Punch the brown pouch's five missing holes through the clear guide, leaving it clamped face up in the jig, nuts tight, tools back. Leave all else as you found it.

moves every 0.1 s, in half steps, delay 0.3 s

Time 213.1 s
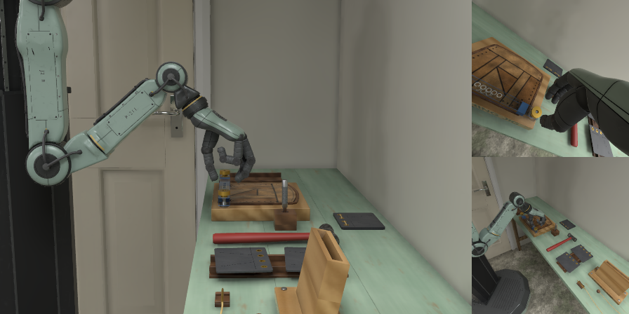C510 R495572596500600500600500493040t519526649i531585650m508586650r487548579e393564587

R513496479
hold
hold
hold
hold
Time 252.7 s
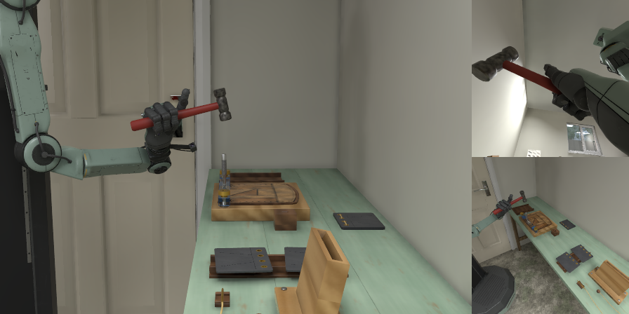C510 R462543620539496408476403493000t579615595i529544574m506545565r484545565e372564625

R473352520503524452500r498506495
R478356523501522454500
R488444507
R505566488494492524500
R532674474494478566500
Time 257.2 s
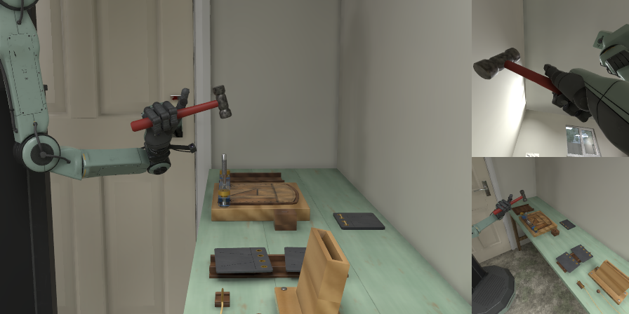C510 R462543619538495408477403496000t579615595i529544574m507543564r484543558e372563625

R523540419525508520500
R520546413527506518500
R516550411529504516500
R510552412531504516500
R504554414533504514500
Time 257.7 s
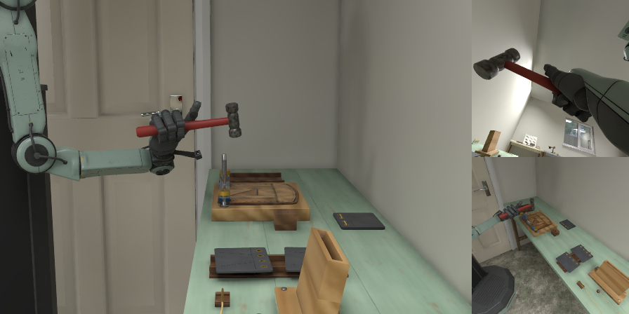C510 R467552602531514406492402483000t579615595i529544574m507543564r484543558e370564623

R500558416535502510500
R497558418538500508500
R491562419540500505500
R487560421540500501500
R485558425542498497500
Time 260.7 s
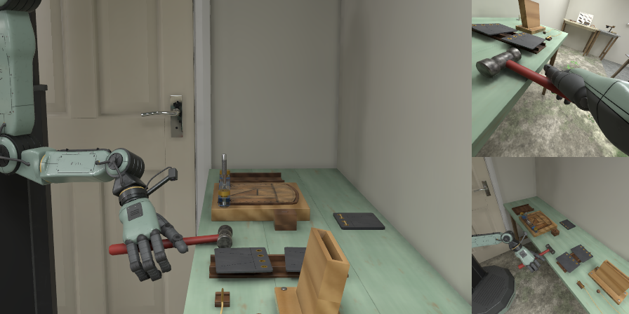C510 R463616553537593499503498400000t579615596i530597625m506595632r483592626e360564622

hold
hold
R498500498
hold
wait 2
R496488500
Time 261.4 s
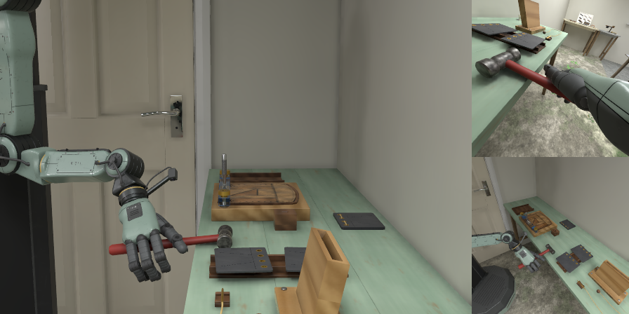C510 R462616552537593499503498400000t579615596i530597625m506601633r482595627e360564622

R490474499
R482458499
R476444498
R474434498
R474432496
R480446497
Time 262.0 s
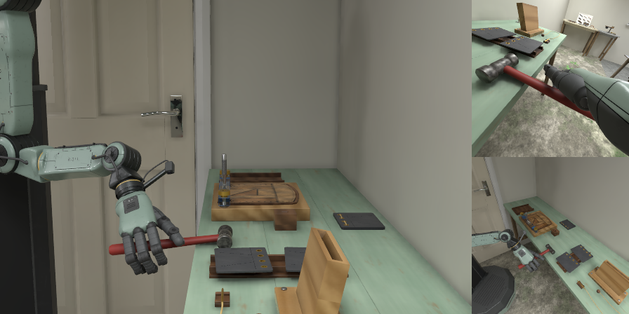C510 R460611552537593499503498400000t579615596i530597625m506601633r482595627e358564623

R486462499
R490476499
R494486498
R498492500
hold
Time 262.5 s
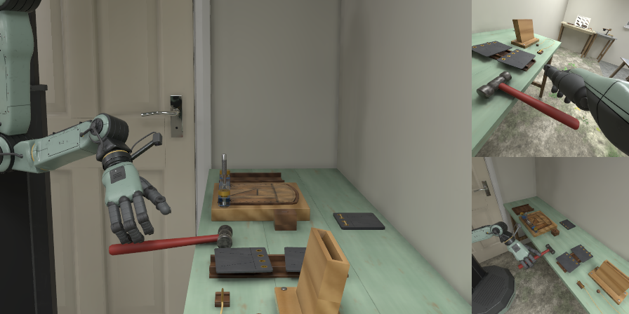C510 R454595552537593499503498400000t579615596i530597625m506601633r482595627e355563625

hold
hold
Rt503497502i500501503m500500501
Rt512476517i500507514m501503505r501494498
Rt507438539i501522521m501509509r501478493
Rt474406549i501524518m502516513r503461476
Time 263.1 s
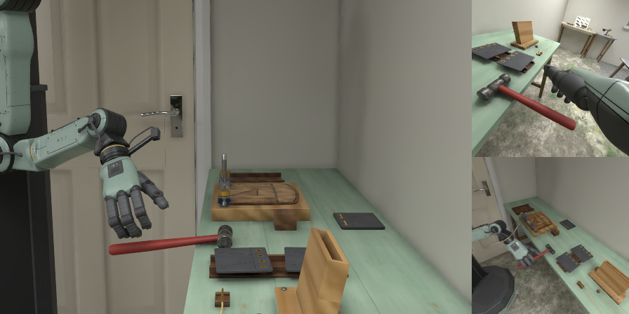C510 R453593552537593499503498400000t579614596i530597626m506601633r482595627e355563625

Rt434400534i501518508m501516510r503463461
Rt441433514i500505502m501510506r503478466
Rt465468500i500501500m501508503
Rt490487497r501499492
Rt492495498m500503501r500499495
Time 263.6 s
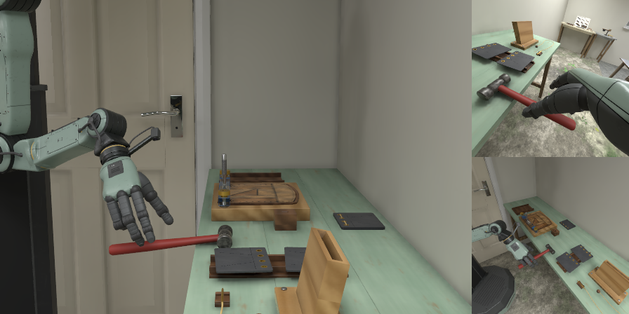C510 R453593552537593499503498400096t545508651i531626649m508620648r486552595e355563625

R508498505500496502500t493502500i500493501m500493500
R519492515500490504500t495507501i500490501m500489500
R536484530498482506500t498510501i500488501m500488500
R553478548497474508500t500511500i500490500m500490500
R566472564497466510500t500510500i500490500m500490500
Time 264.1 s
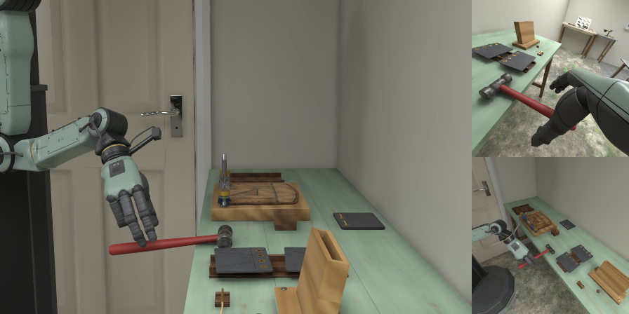C510 R454593552536593500505498400113t520490648i531621650m508621650r486548580e356563625

R571466579497458512500t500510500i500490500m500489500
R572462589495454514500t500510500i500489500m500489500
R568460595495454512500t500511500i500489500m500489500
R560460600495454512500t500510500i500489500m500489500
R553460604495454512500t500510500i500489500m500489500
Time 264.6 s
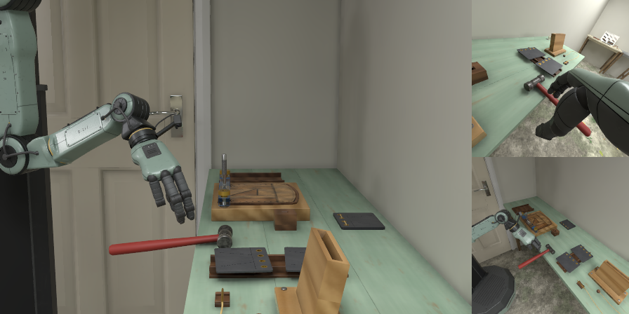C510 R470585570526596506536496407078t519506649i531603650m508604650r486548580e364564620

R547458607495452510500t500510500i500489500m500489500
R539458609495452510500t500509500i500493500m500490500
R531458610493452510500t500510500i500495500m500495500
R525456614493452508500t500499500i500498500m500499500
R517458611493454508500t501508498i499493499m500495499r500500498
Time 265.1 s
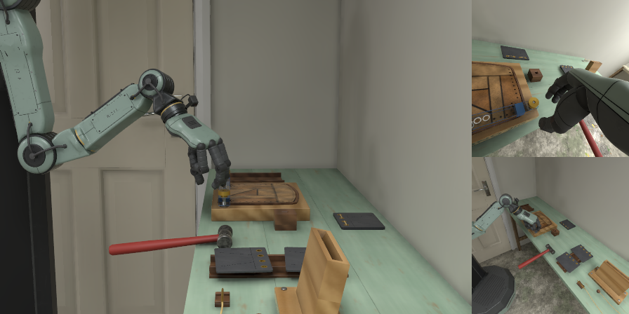C510 R485574598512599507573496432045t519522649i531586650m508586650r486548580e378563618

R509460603493458508500t500501500i500498500m500498500r501500500
R504466586496464506500t500502500m500499500
R502474564498472504500t500509498i500496499m500496499r500500499
R499484542498482502500t500501500i500501500m500501500r499500500
R498490524500490502500t500502500i500499500m500499500
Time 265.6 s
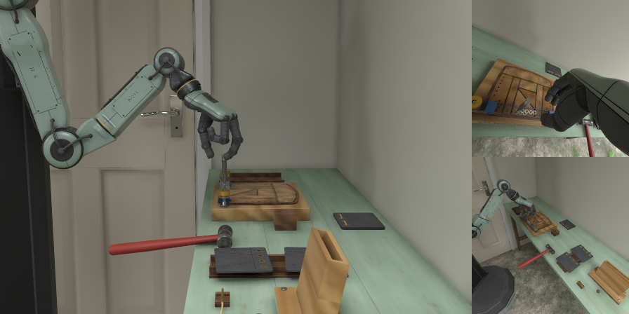C510 R489564626502600502594499465030t520530648i530579650m508580649r486548579e391560623

R499494512500494502500t500497501i500503501m500502501r500500501
hold
Ri500501500m500501500
hold
hold
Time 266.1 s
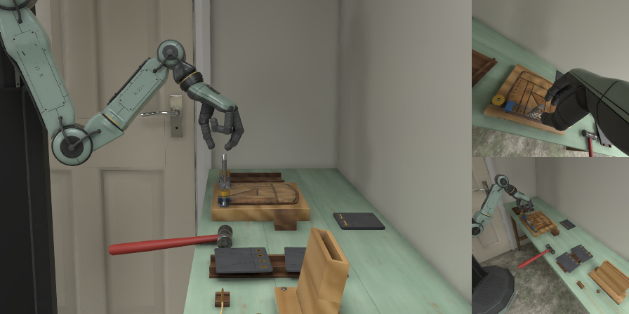C510 R489560637500600499598500480029t520532648i531580650m508580650r486548580e395559626

R504512506
R507524511t500501500i500499500m500499500
R507534512t500503500i500498500r500500499
R507544511t500501500i500499500r500501500
R504554506t500503500i500496500m500496500r500501500
R502558502i500499500m500499500r501500500
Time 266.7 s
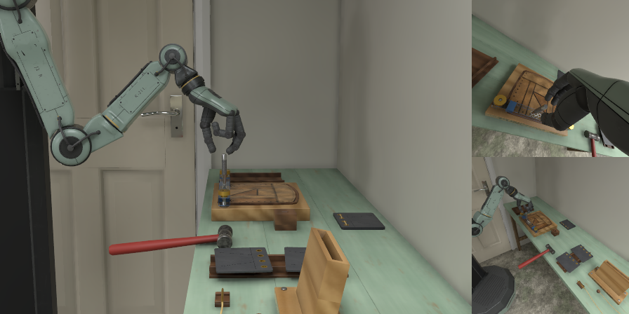C510 R490563638500600499598500480029t520532648i531580650m508580650r486548580e394559626

R500546500t500506499i500497499m500497499r500500498
R500528500t499501500i500499500m500498500r500499500
R500518502i500499500m500499500
R500514502t500503500i500498500m500498500r500500499
R500514500t500499500i500501500m500501500r500500501
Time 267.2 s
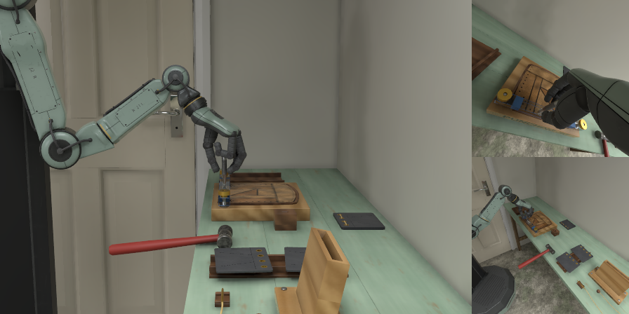C510 R491576639499600499598501480022t520536648i531577650m508577649r487549579e388561625

R500512500t500503500i500499500m500498500r500501500
R500508500t500498500i500501500m500500501r500500501
hold
Rm500501500
Rt500501500i500499500m500498499
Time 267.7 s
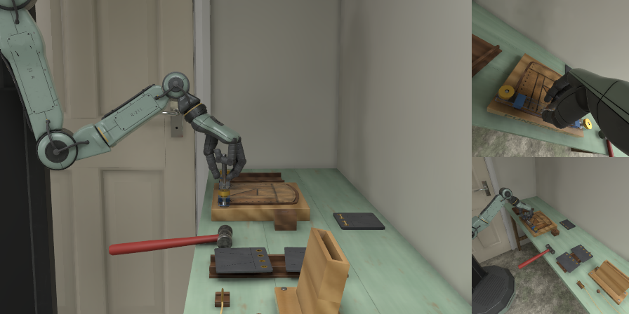C510 R491581640500600500598500480018t520538648i531576650m508575649r487549579e386561625

Rt500504500i500496500m500494499
Rm500495500
Rt500503500i500496500m500496500
Rt500503500i500496500m500496500
Rt500503500i500496500m500495500
Rt500503500i500496500
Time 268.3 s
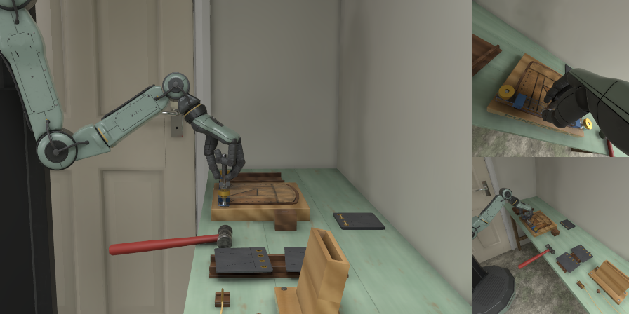C510 R491581640500600500598500480015t520539648i531574650m508572649r487548580e385561625

Rt500503500i500496500m500501500
Rt500499500i500495500m500501500
Rt500501500i500499500m500498500
Rt500505499i499499499m500496499r500500499
Rt501507499i499499499r500500496
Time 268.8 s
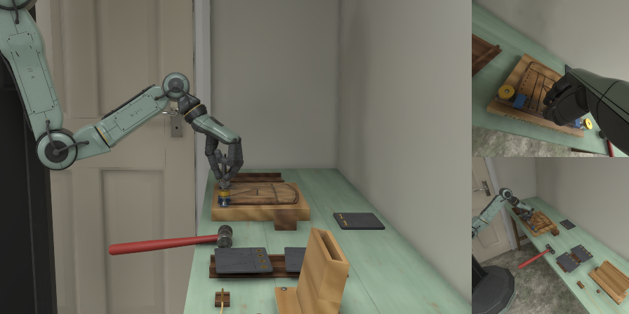C510 R491581640500600500598500480006t520543649i531568650m508567650r487548580e385561625

Rt501507498i499498499m500497498
Rr500500496
Rt500505498i500497499r500500497
Rr500500497
Rr500501497
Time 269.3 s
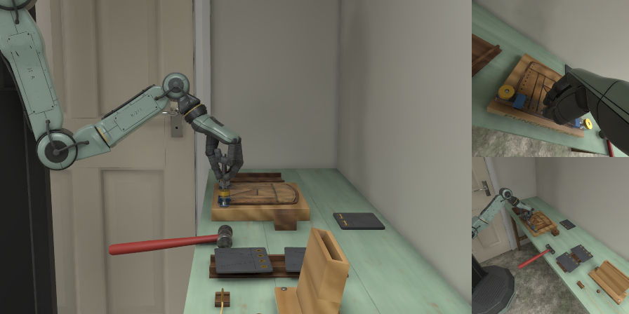C510 R491581640500600500598500480004t520544649i530567650m508567650r487549577e385561625

R500498500
R500488500i499497499r500501497
R500476500
R498468498r500501497
R500466494t500506498
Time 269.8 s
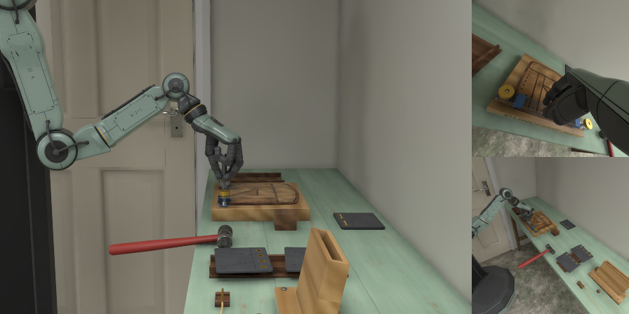C510 R491581640500600500598500480004t520544648i531567650m509567650r487549572e385561625

R501480486t500507498m499496499r500502498
R501498480t500508498i499496499
R501504484i499496498m499495498
R500502494t500508498i499495498m500495498
hold
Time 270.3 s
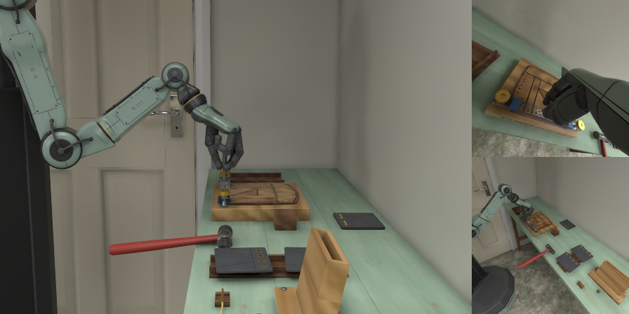C510 R491574638500600500598500480004t520544648i531567650m508567650r487551568e388561625

hold
hold
R500504500
R500508500
R500510500
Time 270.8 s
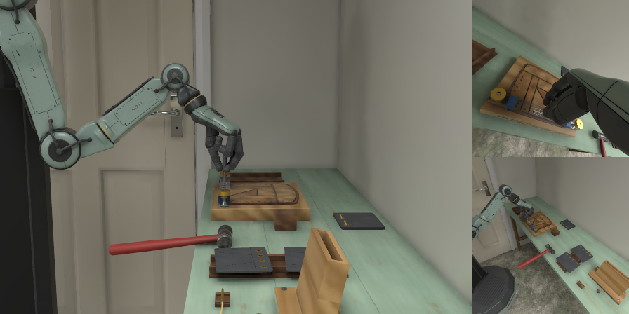C510 R491575636500600500598500480002t520545648i531566649m508566650r487552567e388561624

R500512500
R500512500
R500510500
R500510500
R498510500
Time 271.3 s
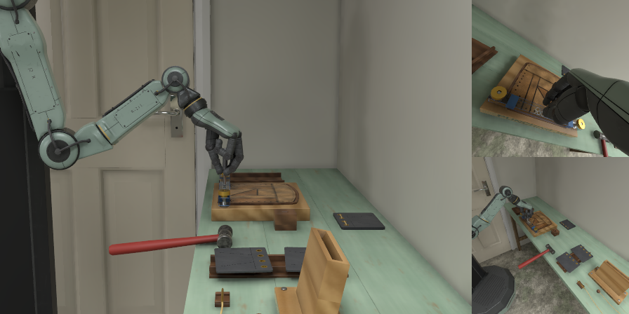C510 R491577636500600500598500480002t520545648i531566649m508566650r487552567e387561624

R498510500
R500510500
R500506500
hold
hold
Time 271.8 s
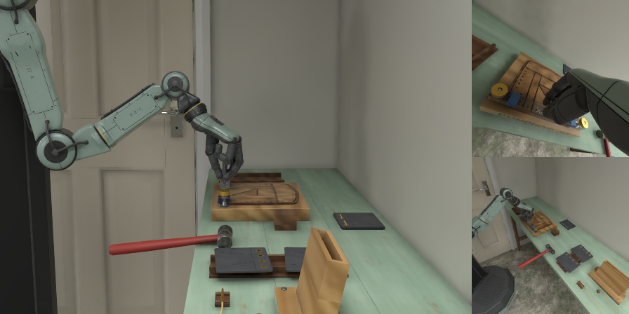C510 R491580636500600500598500480002t520545648i531566649m508566650r487552567e386562624

Rt499506498i499497499m500496498
Rt500502500i500499500m500499500
Rt500499500i500501500m500501500
hold
Rt500499500i500501500m500501500
Rt500499500i500501500m500501500
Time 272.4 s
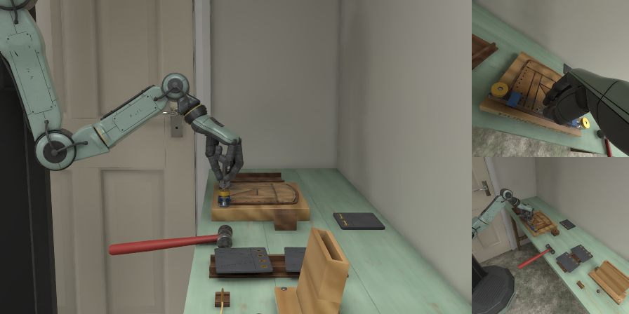C510 R491581636500600500598500480003t520545648i531567650m508566650r487552567e385562624

Rt500496500i500504500m500504500
Rt500493500i500508500m500511500r500498504
Rt499490500i500511500m500513499r500499506
Rt499492500i500509500m500510500r500499506
Rm500504500r500499507
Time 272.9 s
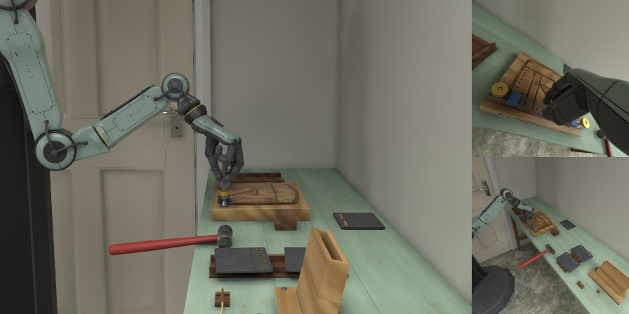C510 R491581636500600500598500480008t520542649i531569650m508568650r487552567e385562624

Rt500498500
R500496500r500498505
R500482500
R500462500
R498440500
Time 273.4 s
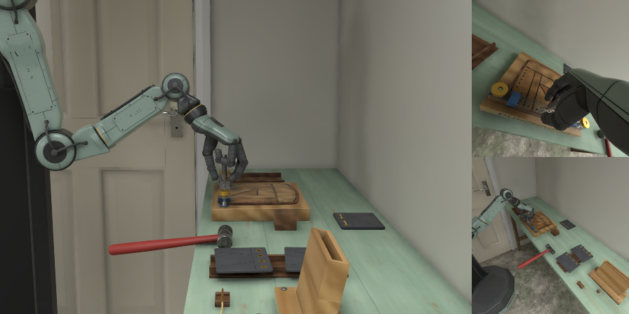C510 R491581636500600500598500480030t519532648i531580650m508581650r487550576e385562624

R498426496502502500500
R501430480504506502500
R503450458506514504500
R499490424512526507500
R495524397517534509500
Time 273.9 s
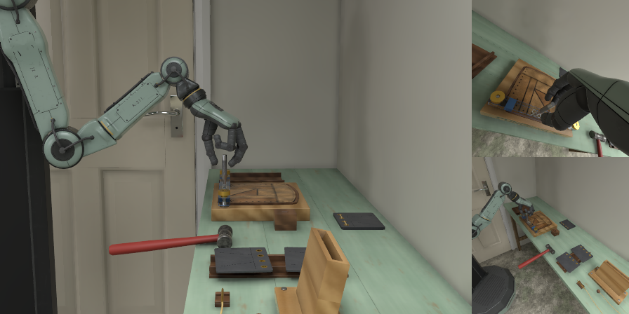C510 R491570636500600500598500480030t519532649i531581650m508581650r487548580e391560625

R489538387519538509500
R483538387520538507500
R477538390518538507500
R473536394518540507500
R467536398518542505500
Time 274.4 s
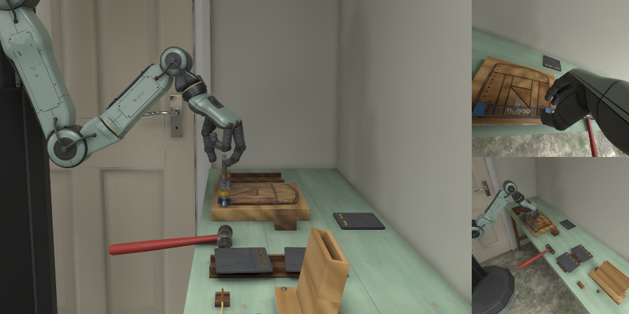C510 R490567615495599514589510456030t519532649i531581650m508581650r487548580e395559619

R461536399520540503500
R454534403520540503500
R450532405518542503500
R446532408520542503500
R442532414520542503500
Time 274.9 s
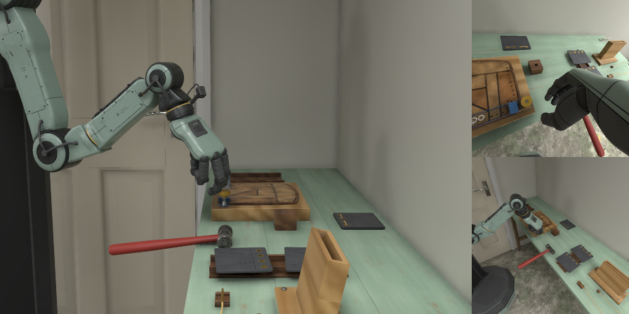C510 R483576589498594533569525432030t519532649i531581650m508581650r487548580e390560610

R437532418520542501500
R435530424520540501500
R436526432518538501500
R444522444514534499500
R457516459510526499500
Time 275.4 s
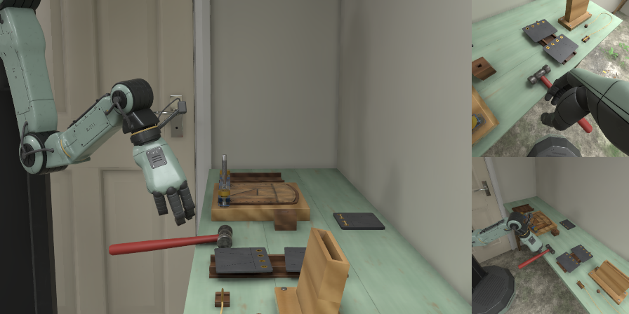C510 R467586561515584551534544417030t519532649i531581650m508581650r487548580e383561605

R470512474508518501500
R481508485504510502500
R491504491502506500500
hold
hold
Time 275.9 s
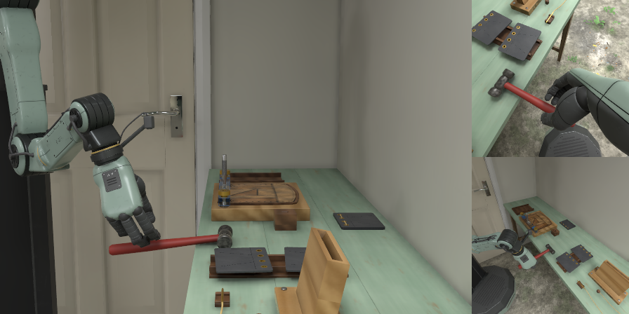C510 R454591548532576556510556418030t519532649i531581650m508581650r487548580e378562603

hold
Rt507503501i500507501m500501501
Rt536518496i502531500m500514504r500499510
Rt557541481i503562488m500554502r498513543
Rt553561461i503571474m498586483r493566562
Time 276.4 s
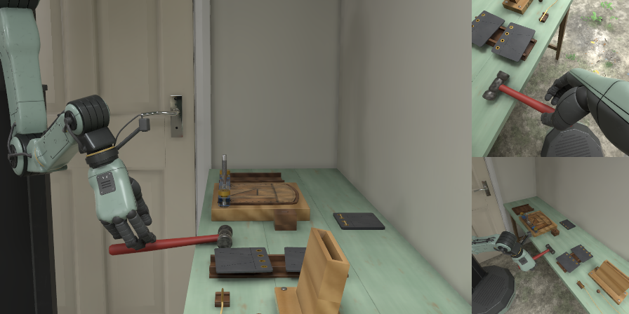C510 R453591546533576556508557418030t520532649i531581650m508581650r487548580e377562603

Rt521568449i501556468m497579470r491616531
Rt491555456i500528479m498541477r493609490
Rt485529477m499517485r498551481
Rt492511491i500497502m500504495r500514489
Rt499501501i498477514m500489507r501496503
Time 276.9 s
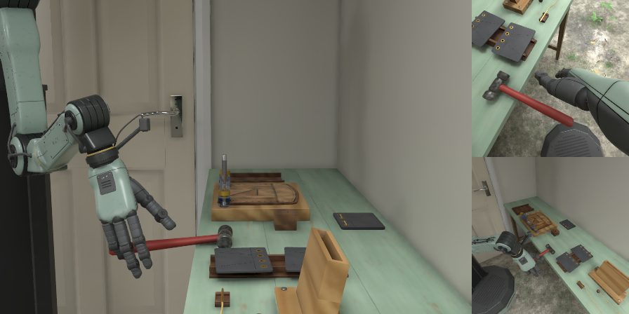C510 R453591546533576556508557418046t585604604i534665623m506673633r479638641e377562603

Rt504496503i497450515m500458518r502475512
Rt502495505i497440503m500439510r504447512
Rt504495504i498455492m500440497r504444502
Rt503496503r502459492
Rt502497503
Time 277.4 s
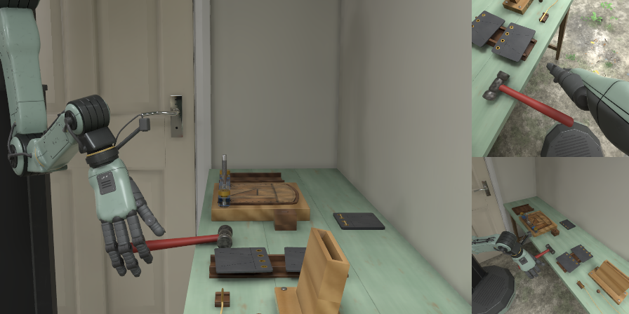C510 R453591546533576556508557418002t576620591i531630635m506651641r479649633e377562603

Rt501499501m500495498r500492496
Rt501499500m500498499r500496498
R502506506r500498498
R507518514t502499500
R514532525t501499500
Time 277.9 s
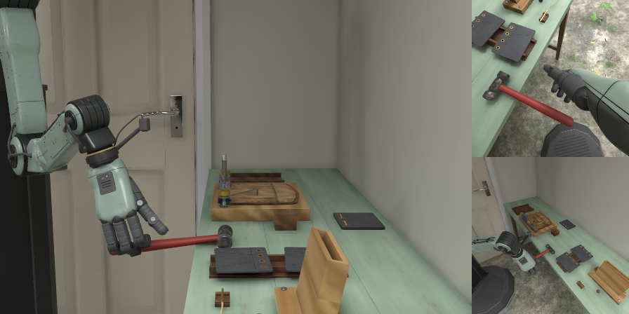C510 R453591546533576556508557418000t579615596i530597626m506602633r482596628e377562603

R522546537500502500500
R523550542t499500500
R522544537500502500500
R516534531
R510524525i500498500m500499499r500498500
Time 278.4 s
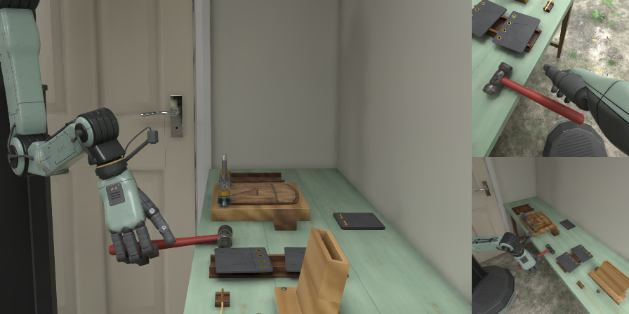C510 R456600553533576556507557418000t579614595i530597626m506602633r482595627e375562607

R507516518i499487494m500486493r501487494
R505512514i499484492m500483491r501484491
R505508512i500486491m500483490r501485490
R503506510i500488490m500486489r501487489
R503506508i500489489m500488488r501488488
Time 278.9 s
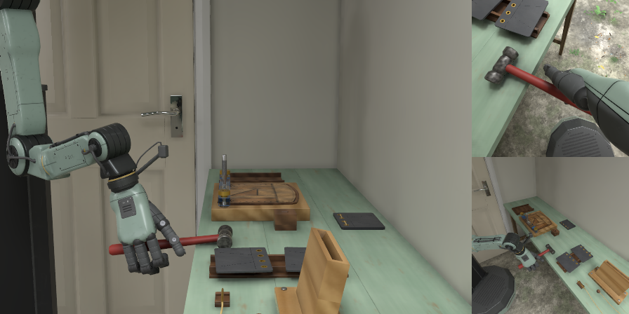C510 R460607560533576556507557418000t579614595i530589622m506593629r483586623e373563612

Ri500490488m501489487r500490488
R500500500i500492488m501491487r500492487
Ri500502503m500492486r500501502
Rm500492486
Rm500492485
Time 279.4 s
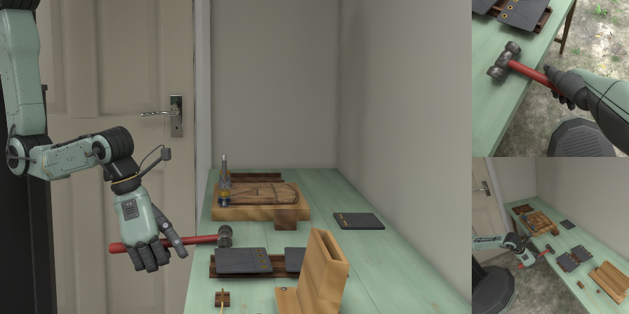C510 R461609563534576556507557418000t579614595i530570605m507571609r484566604e372563613

Ri500499499m500499499r500499499
Ri500498498m500500499r500499498
Ri500498497m500500499r500498498
Rt498501500i500497497m500500498r500498497
Rt497501500i500497496m500500498r500497496
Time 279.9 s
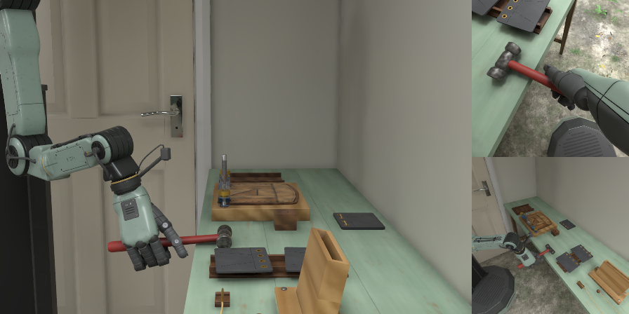C510 R461609562534576556507557418000t579614595i530572608m507561594r484567606e372563613

Ri500497496m500500497
Ri500497496m500499496r500498496
Rr500498497
Rt502499500i499498497m500499496r500498497
Ri499498497r500498497
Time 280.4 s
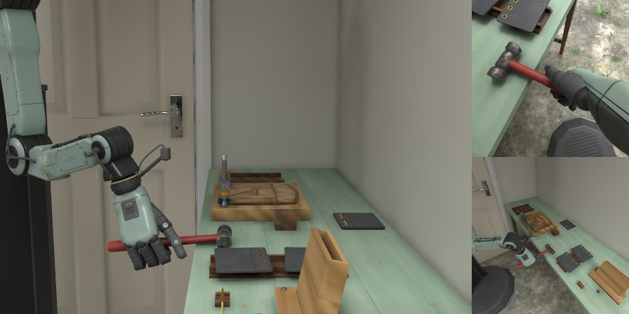C510 R461609562534576556507557418000t577616595i530568603m507560592r484564602e372563613

Ri499498497m500499496
Ri500498497r500499497
Rt501499501i500498497m500500496r500499497
Ri500498497m500500496r500499497
Ri500498497r500499497
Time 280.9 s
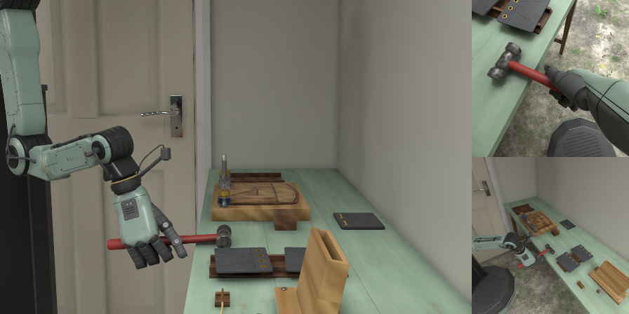C510 R461609562534576556507557418000t578615595i529564600m507558588r484561597e372563613

Ri500498497m500500496r500499497
Ri500498497r500499497
Ri500498497m500500496r500499497
Ri500499497r500499497
R500492498498502500500i500499497m500500496r500499497
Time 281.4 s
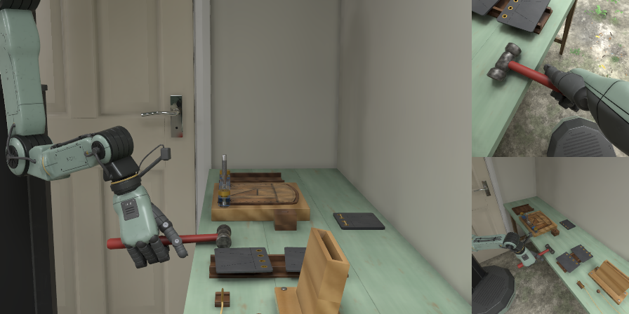C510 R461609562534576556507557418000t579614595i529561597m507556584r484560592e372563613

R500480496492502501500i500499497r500499497
R500464494486502501500i500499497r500499497
R501448492480504499500i500499497m500500497r500499497
R500444494476504502500t496502499i500499496r500499497
R500448500471504508500t494503499m500500496
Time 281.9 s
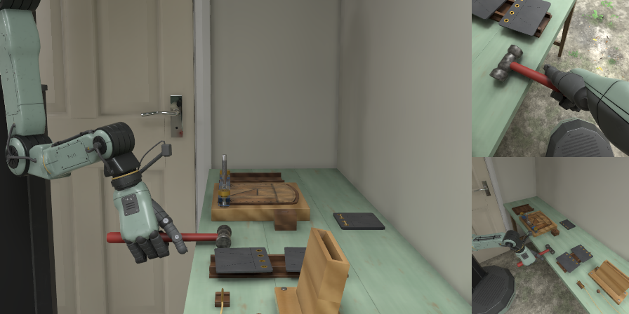C510 R461607562533578553506554416000t579614595i529559595m507555582r484559588e372563613

R499464508469504512500t494503499r500500497
R499490516471502518500t494503499i500499496r500500497
R499508522470502522500t495502499m500501496
R499510522468504522500i500499496r500500497
R498504524467504520500t497501499m500501496r500500497
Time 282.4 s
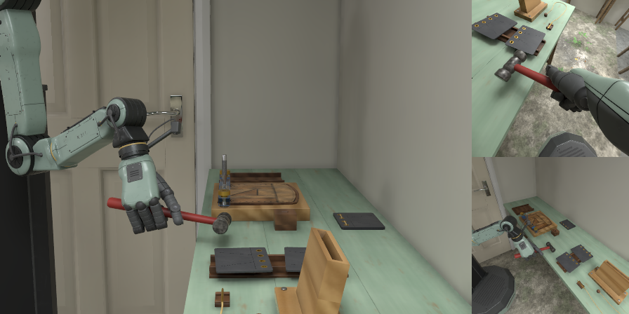C510 R460595561527592529499530405000t573617594i529557593m507553580r484558584e372563615

R500496526465502516500i500499496
R502486526463502514500m500501496r500500497
R504478528461502509500t499500500i500499496r500500497
R506470530460500505500m499501496
R508462535458498503500i500499496r500500497
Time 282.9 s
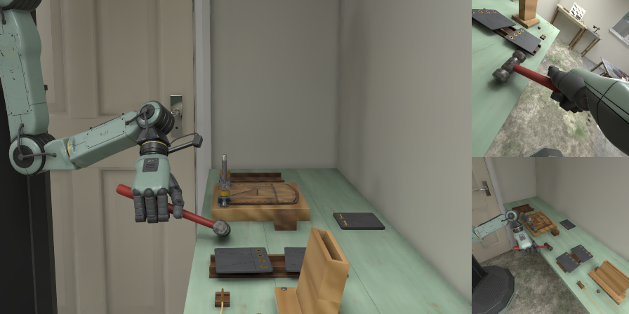C510 R459597566506600498492498400000t568619593i529555591m507552578r484556582e373563617

R509454541456496497500m500501496
R509448545456496493500i500499496r500500497
R511442551456496491500m500501496r500500497
R510436559455494487500i500499496
R508434565457492483500m500501496r500500497
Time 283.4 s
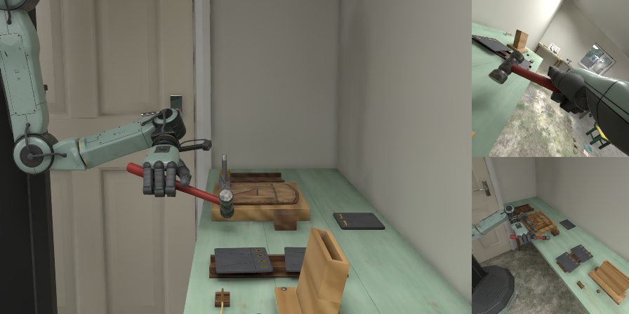C510 R461587575502591459494459409000t567619593i529553589m507551576r484555580e374563620

R506436567459490481500i500500496
R504436568461490479500i501500496m500501496r500500497
R499438570465490478500
R495442572470488476500i500500496m500501496r500500497
R491444574470488476500i500500496
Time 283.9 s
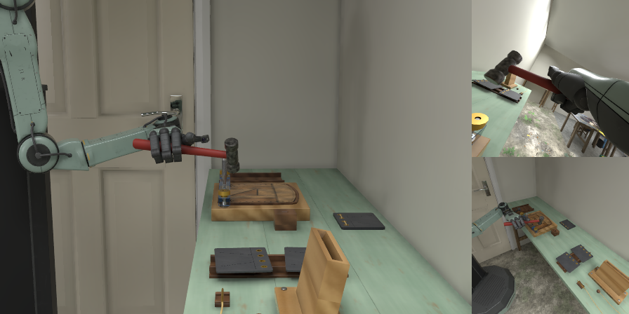C510 R464568591516565426493426433000t567619593i528550586m507549574r484554579e373563623

R489448569474488476500i500500496m500502496r500500497
R488456561477488476500i500500496m500502496
R489468545483492481500i500500496r500500497
R492480528491496487500i500500496m500501497
R495488514497498492500i500500496m500502497r500500497
